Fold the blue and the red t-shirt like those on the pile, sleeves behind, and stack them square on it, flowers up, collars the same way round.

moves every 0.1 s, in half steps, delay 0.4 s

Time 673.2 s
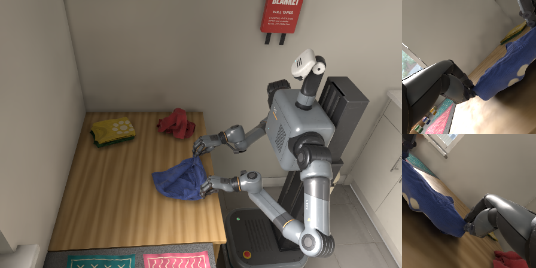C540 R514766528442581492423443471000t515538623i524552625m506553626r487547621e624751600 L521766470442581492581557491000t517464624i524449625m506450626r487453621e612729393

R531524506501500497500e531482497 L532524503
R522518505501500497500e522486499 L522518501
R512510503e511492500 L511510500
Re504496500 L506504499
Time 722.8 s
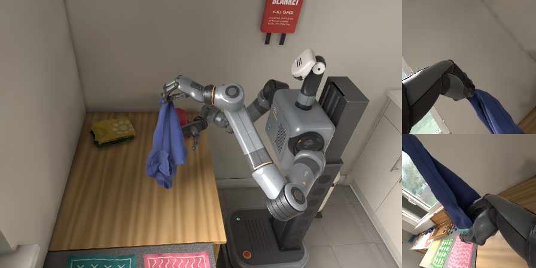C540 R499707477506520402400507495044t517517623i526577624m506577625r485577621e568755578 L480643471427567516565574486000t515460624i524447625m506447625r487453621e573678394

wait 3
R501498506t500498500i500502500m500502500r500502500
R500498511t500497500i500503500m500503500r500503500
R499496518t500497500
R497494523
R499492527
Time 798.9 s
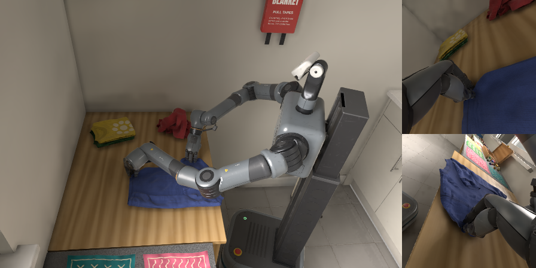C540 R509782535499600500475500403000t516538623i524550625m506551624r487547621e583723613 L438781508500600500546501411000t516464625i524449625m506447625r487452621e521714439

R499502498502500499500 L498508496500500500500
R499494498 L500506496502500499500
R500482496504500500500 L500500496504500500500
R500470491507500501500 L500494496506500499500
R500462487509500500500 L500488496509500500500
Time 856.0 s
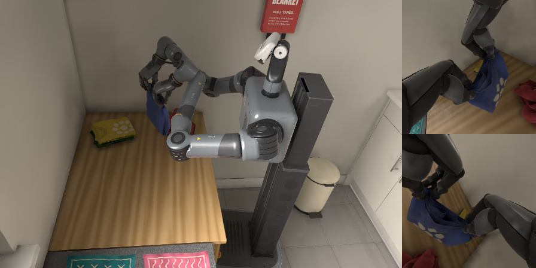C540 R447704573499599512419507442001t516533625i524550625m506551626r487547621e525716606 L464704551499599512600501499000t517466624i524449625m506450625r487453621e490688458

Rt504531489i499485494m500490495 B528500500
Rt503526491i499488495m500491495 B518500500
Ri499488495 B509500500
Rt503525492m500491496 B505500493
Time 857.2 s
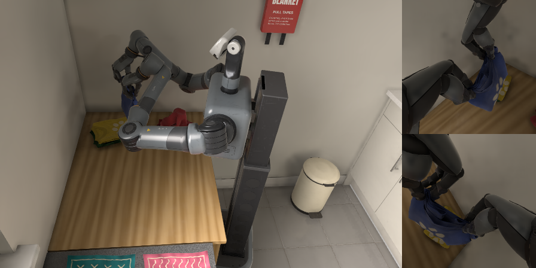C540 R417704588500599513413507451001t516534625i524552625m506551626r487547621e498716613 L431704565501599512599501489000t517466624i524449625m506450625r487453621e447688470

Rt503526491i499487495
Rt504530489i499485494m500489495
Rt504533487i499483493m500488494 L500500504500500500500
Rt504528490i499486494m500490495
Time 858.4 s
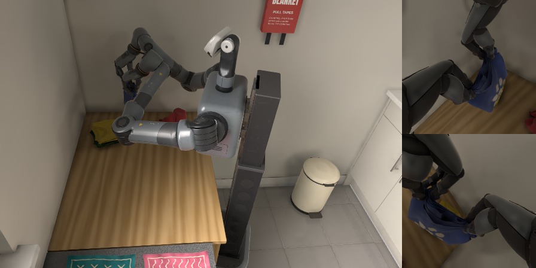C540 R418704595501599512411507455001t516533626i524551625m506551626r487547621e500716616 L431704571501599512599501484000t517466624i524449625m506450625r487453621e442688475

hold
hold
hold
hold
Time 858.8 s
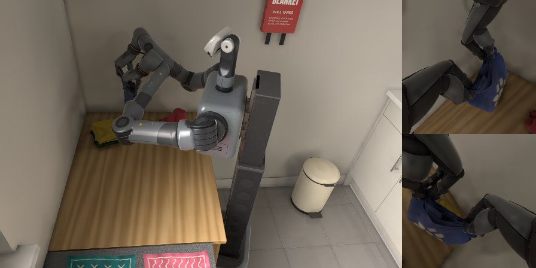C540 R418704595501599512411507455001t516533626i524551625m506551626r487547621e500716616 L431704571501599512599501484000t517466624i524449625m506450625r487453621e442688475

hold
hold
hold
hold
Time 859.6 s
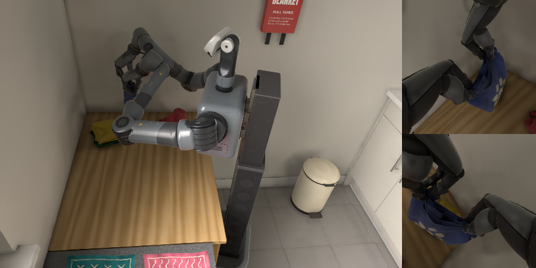C540 R418704595501599512411507455001t516533626i524551625m506551626r487547621e500716616 L431704571501599512599501484000t517466624i524449625m506450625r487453621e442688475

R489514514e513486518 L489512514
R487518519e513492514 L486518517
R485522520 L484524518
R483528521 L485528520
R484530518 L484528518
R486530517 L485530516
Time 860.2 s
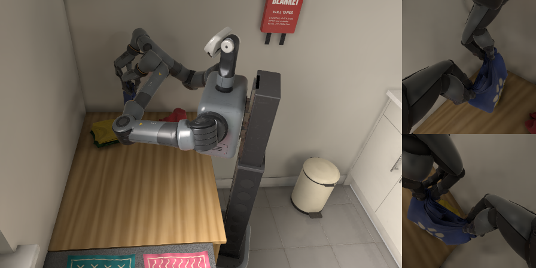C540 R416705596501599512411507455001t516533626i524551625m506551626r487547621e501715619 L429705573501599512599501484000t517466624i524449625m506450625r487453621e443688476

R489530514 L489534514502500499500
R492534510502502499500 L492536510
R492538510 L493536510e499498498
R493538510 L493538508501500497500e496488495
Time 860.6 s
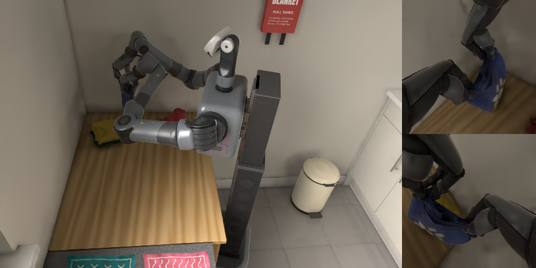C540 R413711601501599512411507455001t516533626i524551625m506551626r487547621e503715619 L426711577501599512599501484000t517466624i524449625m506450625r487453621e443689478

R494536507500500500500 L494540505e498494495
R495538504 L496540502
R496540502502500499500 L498540501
R497542499 L500540500
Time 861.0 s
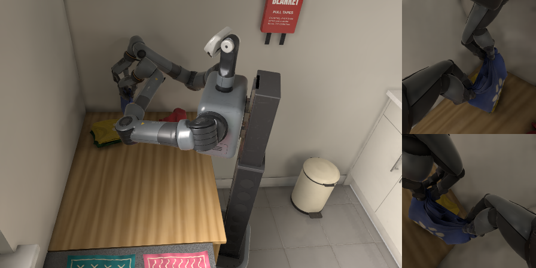C540 R410719603502599513411508456001t516533626i524551625m506551626r487547621e505717619 L424718580502599513599500484000t517466624i524449625m506450625r487453621e444690479

R497540499 L499540498
R497534497 L498536496
R491528495 L490528493
R482520490497500499500 L482520489499500498500
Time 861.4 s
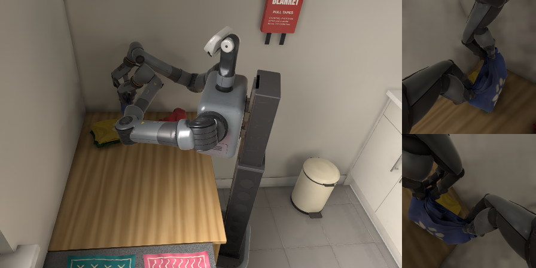C540 R409727604503599513411508456001t516533626i524551625m506551626r487547621e507719618 L422727581503599513599499484000t517466624i524449625m506450625r487453621e444691479

R475512487 L476514485
R471510485 L473510484e499510487
R476504485 L476504485e498506490
R482500490 L482500489497502499500e499502492
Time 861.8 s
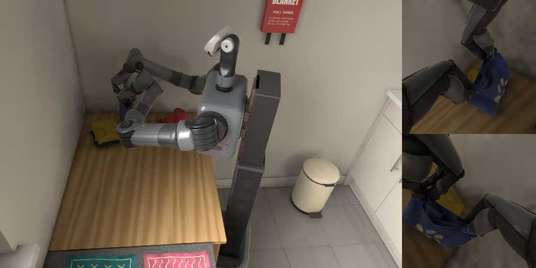C540 R408735604503599513411508456001t516533626i524551625m506551626r487547621e508722616 L421735580503599513599500484000t517466624i524449625m506450625r487453621e445695478

R491498495498500501500 L490498493
R497500499 L499500498500500500500
R500500500500500500500t503527491i499487495
Rt503525492
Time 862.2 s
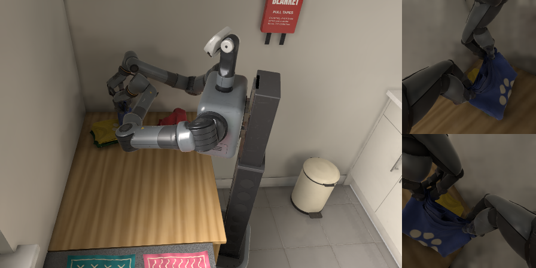C540 R403737601503599512411509455001t516533626i524551625m506551626r487547621e504721614 L416737577503599513599499484000t517466624i524449625m506450625r487453621e445696475

hold
hold
hold
R497502499 L497502499
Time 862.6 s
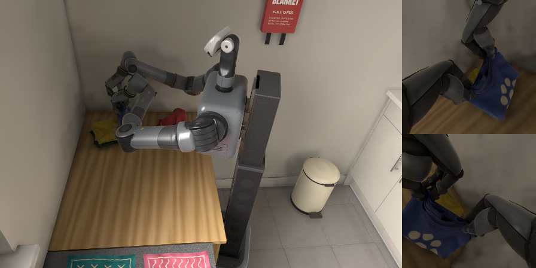C540 R401737600503599512411508455001t516533626i524552625m506551626r487547621e503721614 L415737576504599512599498484000t517466624i524449625m506450625r487453621e445697475

R494504496 L494504496
R489506494 L490506492
R485508491 L487508491
R482510490499500498500 L482512490497500499500
R481512491497500499500 L480514489
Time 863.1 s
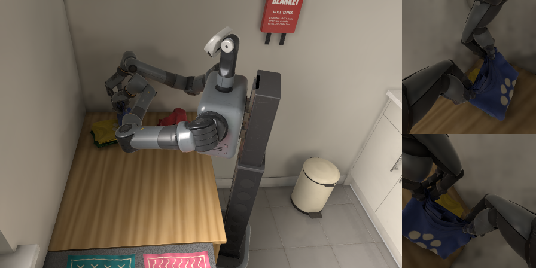C540 R401737600503599512411508455001t516533626i524551625m506551626r487547621e502721614 L414737576504599512599498484000t517466624i524449625m506450625r487453621e445697475

R481514491 L482514489
R480516489 L482514489
R482516489500500500500 L482514489
R482516490498500501500 L482516489497500499500
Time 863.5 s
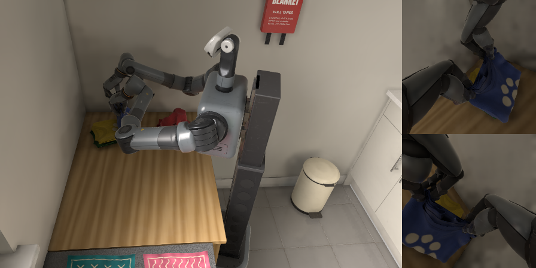C540 R398739598504599512411509455001t516533626i524551625m506551626r487547621e500721612 L411739574504599511599498484000t517466624i524449625m506450625r487453621e445697474

R482516490 L482516489
R482516490498498501500 L484516490498500501500
R482516490 L484518490498498501500
R482516490498498501500 L484518490
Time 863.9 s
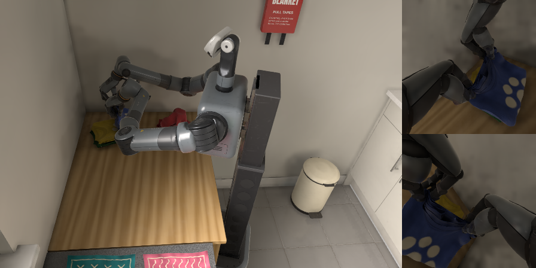C540 R394743596504599510411509455001t516533626i524551625m506551626r487547621e497721610 L407743572504599511599498484000t517466624i524449625m506450625r487453621e445698472

R485516491 L485516491
R489514494 L488514492498500501500
R491512495 L491510495
R493508499498500501500 L495506498
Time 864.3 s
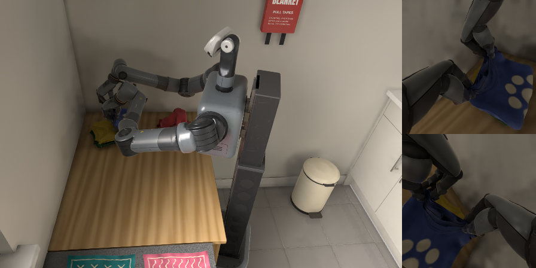C540 R390746594504600509411508454001t516533626i524551625m506551626r487547621e494721608 L403746570504600509599497485000t517466624i524449625m506450625r487453621e445699471

L498504496500498500500
R499500498
hold
hold
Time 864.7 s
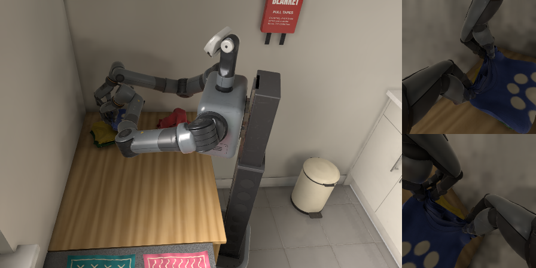C540 R387750592504600508412507454001t516533626i524551625m506551626r487547621e492721606 L400749568504600508599497485000t517466624i524449625m506450625r487453621e445700471

hold
R498502501 L497502499
R496504500500498500500 L495506498
R490508498 L492510497498500501500
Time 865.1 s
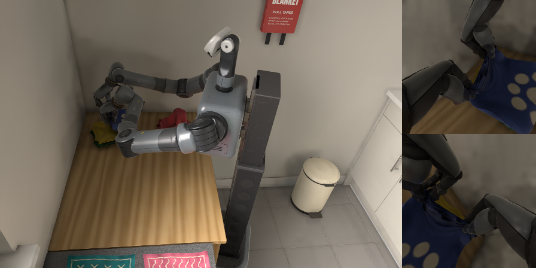C540 R387750592503600508412507454001t516533626i524551625m506551626r487547621e492721606 L400750568504600508599497486000t517466624i524449625m506450625r487453621e445700471

R487512495497498499500 L489512494497498499500e499494503
R486516493 L486514493497498499500
R486518493498498501500 L485518491497498499500
R484520494498498501500 L486520493497498499500
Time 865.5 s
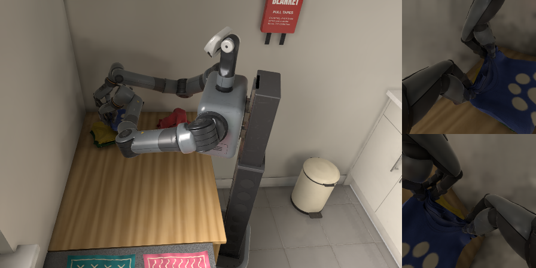C540 R386751592503600508412507453001t516533626i524551625m506551626r487547621e492721605 L399751568504600508599497486000t517466624i524449625m506450625r487453621e445700471

R483518492496498500500 L485518491496498502500
R485518491496498502500 L485518491496498502500
R486520493498498501500 L486520493
R486518493498498501500 L486520493498498501500
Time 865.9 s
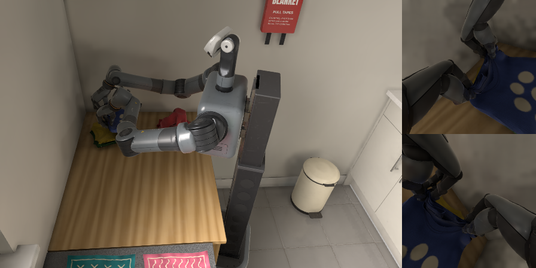C540 R383754590504600506413506452001t516533626i524551625m506551626r487547621e489720603 L396755566504600506599496488000t517466624i524449625m506450625r487453621e445700472

R485518491496498502500 L485520491496498502500
R486520493497498503500 L485518491
R486520493 L487518491499500503500
R486520493499498503500 L488520492497498503500
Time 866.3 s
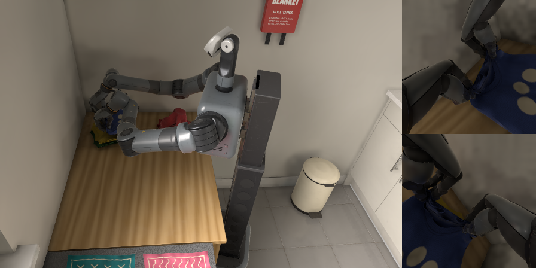C540 R379759589504600504414505450001t516533626i524551625m506551626r487547621e486719601 L393759565504600504599497490000t517466624i524449625m506450625r487453621e446701474

R488518492496498502500 L488520492
R488520492 L489520494498498501500
R488522492499498503500 L488522492
R489520494 L490520492499498503500
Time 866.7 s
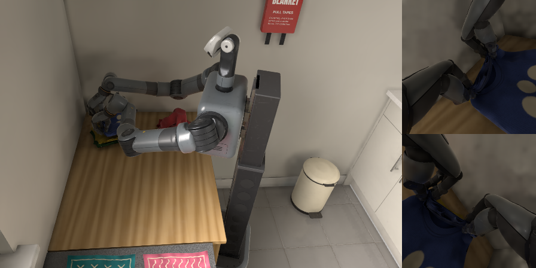C540 R376763587502600502414503449001t516533626i524551625m506551626r487547621e484719598 L389763563502600502600498491000t517466624i524449625m506450625r487453621e447702474

R491516495 L492516493
R494512496499500503500 L494512496
R495508498 L497510497
R498506501
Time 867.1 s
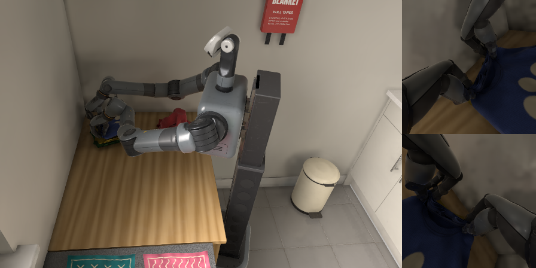C540 R373768585501600500415501447002t516533626i524551625m506551626r487547621e481718595 L387768561501600500600499492000t517466624i524449625m506450625r487453621e448704476

hold
Rt503527491
Rt504531489i499485494m500490495
Rt504534487i499483493m500489494
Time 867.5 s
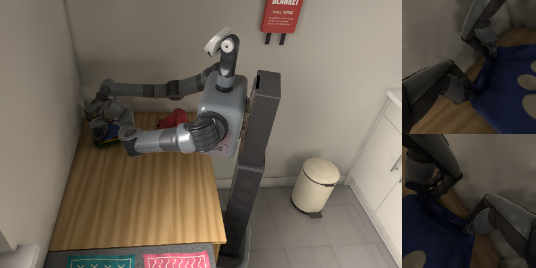C540 R372770585500600500415500447002t516533626i524551625m506551626r487547621e480717594 L386770561500600500600500493000t517466624i524449625m506450625r487453621e449705477

Rt505537485i498482492m500488494
Rt506540483i498480491m500487493
Rt506542480i498478489m500486492
R499500498
R497500499t506542480 L497502499498502501500
R495502498499502503500t506541481i498479490 L495502498499504503500
R495502498499504503500t505533487i499483493m500488494 L495502498499504503500
R497502497499504503500t503526491i499487495m500490495 L496502495
R497502497499504503500t503524492i499488495m500491495 L497502497499504503500
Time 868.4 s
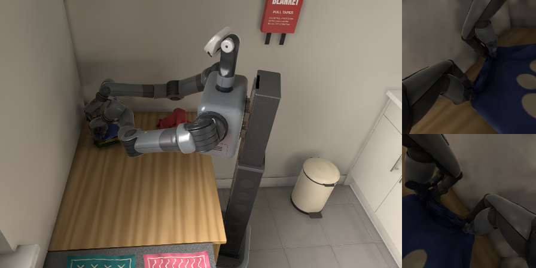C540 R372770584500600500415500447001t516534625i524551625m506552627r487547621e480717593 L386770561500600500600500493000t517466624i524449625m506450625r487453621e449705477

R495504498 L497502497
R495502498498504501500 L497502497498504501500
R495502498 L497502497498504501500
Rt503527491i499488495m500491495
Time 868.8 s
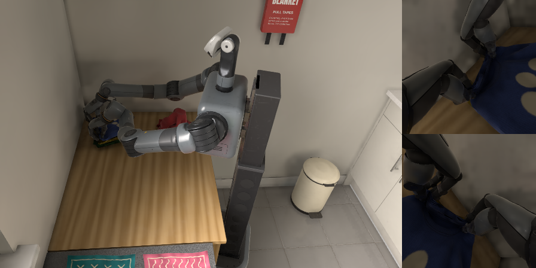C540 R371770584498600499414498449001t516534626i524551625m506552627r487547621e480718593 L384771560499600499600501491000t517466624i524449625m506450625r487453621e449705477

R500500500501500502500t503526492i499489496m500491496
R500500500t504529490i499487495m500490495
Rt504532488i499485494m500489495
Rt505536486i499483493m500488494
